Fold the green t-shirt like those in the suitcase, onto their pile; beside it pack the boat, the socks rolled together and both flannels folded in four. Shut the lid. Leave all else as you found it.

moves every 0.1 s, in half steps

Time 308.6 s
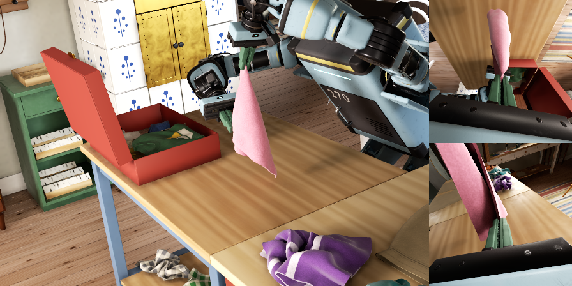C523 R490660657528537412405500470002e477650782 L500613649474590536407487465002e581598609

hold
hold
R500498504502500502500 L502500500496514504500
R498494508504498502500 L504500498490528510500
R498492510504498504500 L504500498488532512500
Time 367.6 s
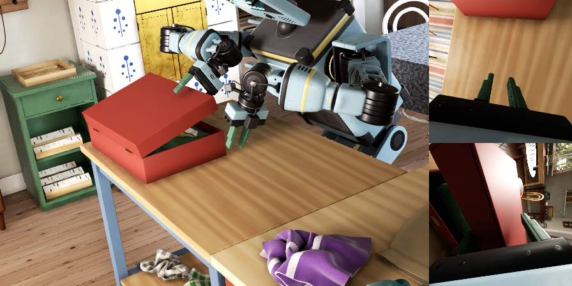C523 R453657720427554458453416473081e444624803 L488669650462591517584526548028e582639620

R508510504
R508512504
R508512504
R508512504e502500494
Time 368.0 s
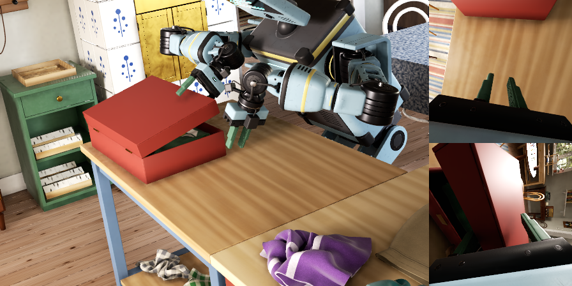C523 R455660721427554458453416473081e444625802 L488669650462591517584526548028e582639620

R508512504e502500494
R508512504e502502494
R508514504
R508514504
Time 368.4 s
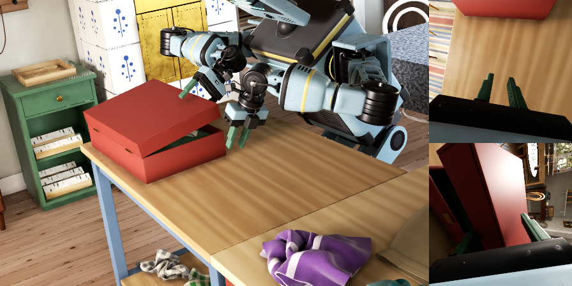C523 R456662721427554458453416473081e444625801 L488669650462591517584526548028e582639620

R508512504500500500500
R506512504500500502500
R506512504
R506510504498500502500
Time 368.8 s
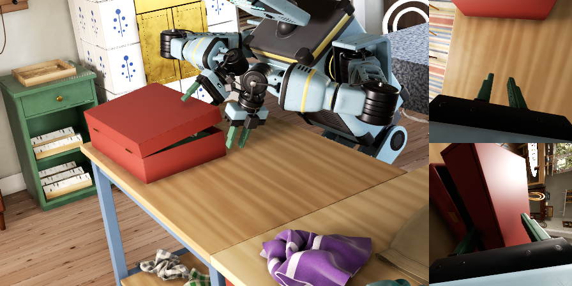C523 R458665722427553457454415473081e444627800 L488669650462591517584526548028e582639620

R504508502
R504506502500500502500
R504506502500500502500
hold
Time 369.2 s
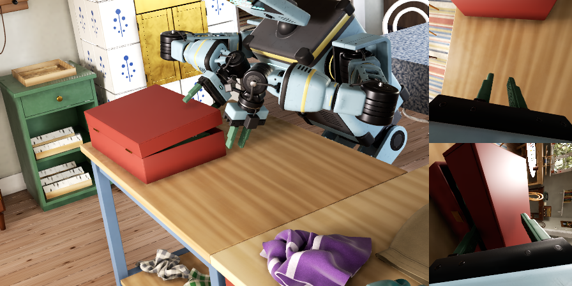C523 R459666723426552457455414474081e444628799 L488669650462591517584526548028e582639620

hold
hold
R502500502
R504502502
R504502502
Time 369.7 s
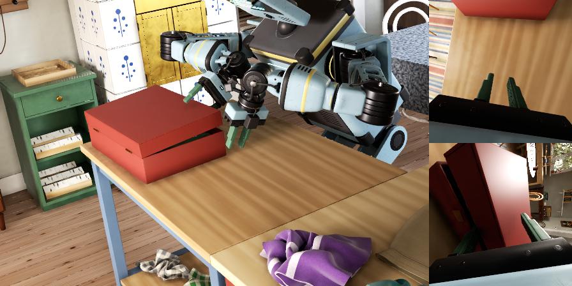C523 R459667723426552457455414474081e444628799 L488669650462591517584526548028e582639620

R504502502
R506500504e502488498
R508500504e506482492
R508498504e502482494
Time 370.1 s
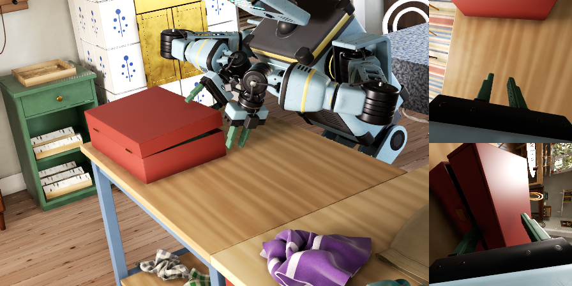C523 R460667724426552457455414474081e444626798 L488669650462591517584526548028e582638620

R506500504e504480498
R506498504e506476496
R506496504e506480496
R506496504e506478498
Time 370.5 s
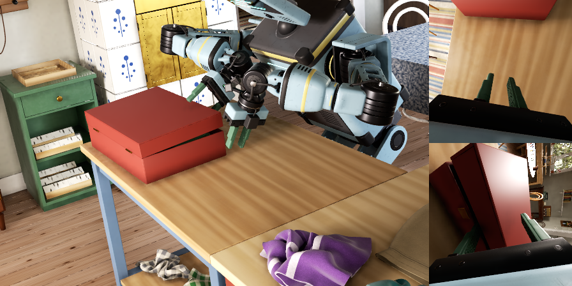C523 R461667724426552457455414474081e445622797 L488669650462591517584526548028e582638620

R506496504500500498500e506476500
R508496504
R508496504502500498500
R508492504504502494500
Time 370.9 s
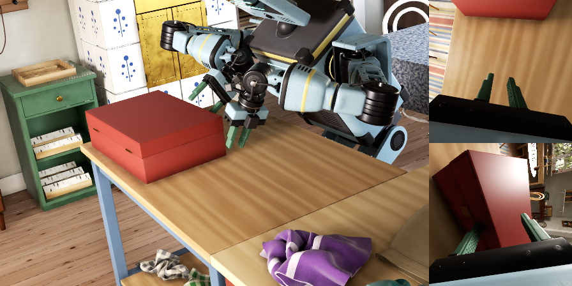C523 R463666725427553458454415473081e446619797 L488669650462591517584526548028e582639620

R508484504506502490500
R508480506506500490500
R508478506506500490500
R510480506506500488500
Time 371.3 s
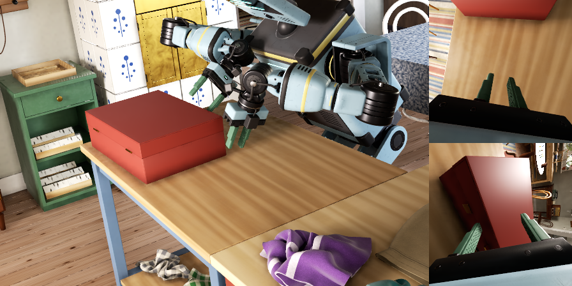C523 R465661727431561461447420470081e446616799 L488669650462591517584526548028e582639620

R510482504506500488500
R506488504
hold
hold
hold
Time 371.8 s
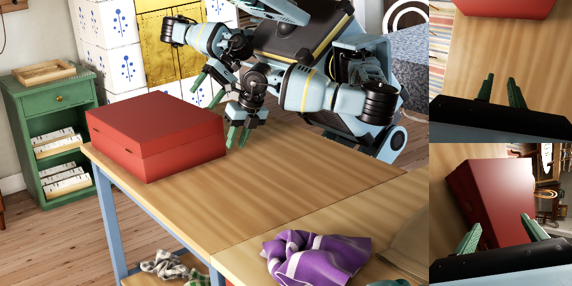C523 R466659727434564462444423468081e446615800 L488669650462591517584526548028e582639620

R498492502500500500508 L504488502500500500521
R498482504500500500515 L508476504500500500540
R498478504 L510470506500500500532
R498480504500500500507 L510472506500500500537
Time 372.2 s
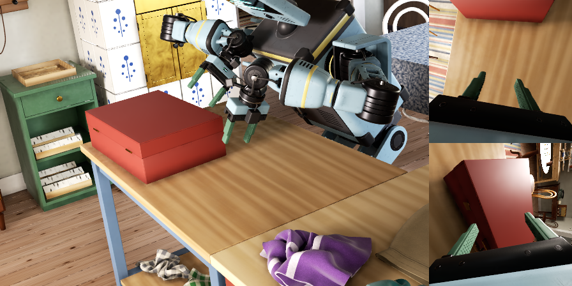C523 R466656728433564462444423468096e447614802 L490665651462591517584526548067e582637620

R496482504 L510472506
R496480506500500500507 L510470506500500500529
R498480506 L510470506
R498480504 L510474506
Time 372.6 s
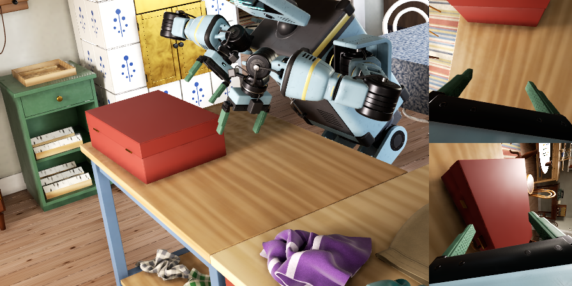C523 R465652729434564462444423468110e447612804 L492659652461591517584526548110e582635620

R498488502 L506484504
hold
hold
hold
B496500500
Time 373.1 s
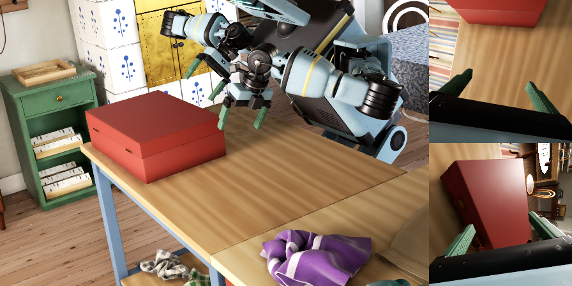C523 R465651729434564462444423468110e447611805 L493657653461591517584526548110e583635620

B485500500
B469500500
B455500500
B446500500
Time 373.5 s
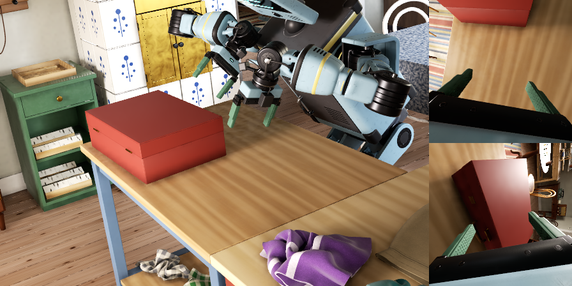C523 R474651735434564462444423468110e457611811 L502657658462591518584526548110e592635626

B444500500
B448500499
B457500499
B470500500
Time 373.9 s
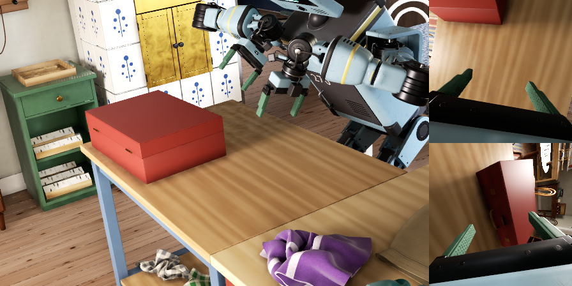C523 R495650747433564462444423468110e477611822 L522656670461591517584527548110e612635637

B486500500
hold
hold
hold
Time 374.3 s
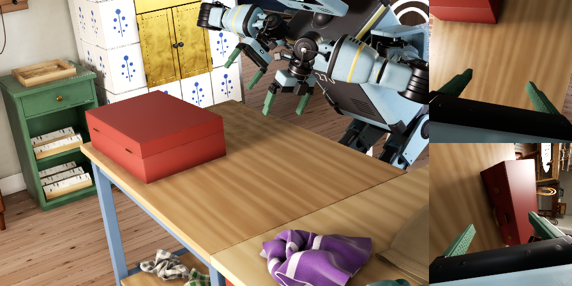C523 R497651748433564462444423468110e480611824 L525657672462591517584526548110e615635639

hold
hold
hold
hold
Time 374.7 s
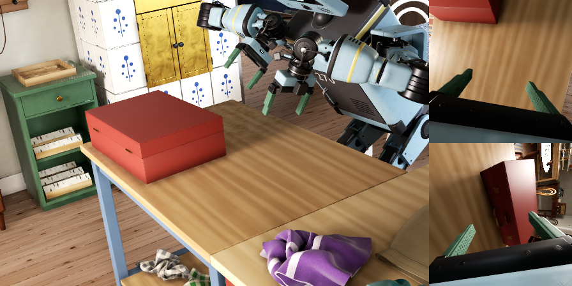C523 R497651748433564462444423468110e480611824 L525657672461591517584526548110e615635639

hold
hold
hold
hold
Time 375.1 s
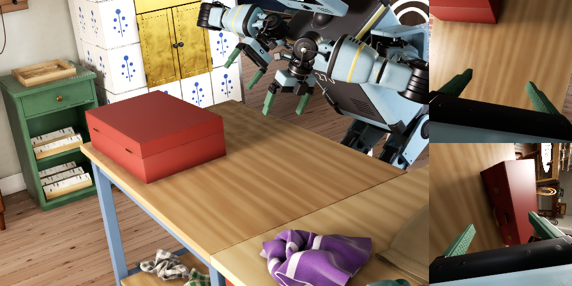C523 R497651748433564462444423468110e480611824 L525657672461591517584526548110e615635639

hold
hold
hold
hold
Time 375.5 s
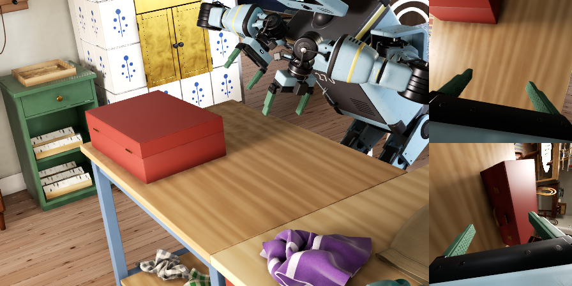C523 R497651748433564462444423468110e480611824 L525657672461591517584526548110e615635639

done
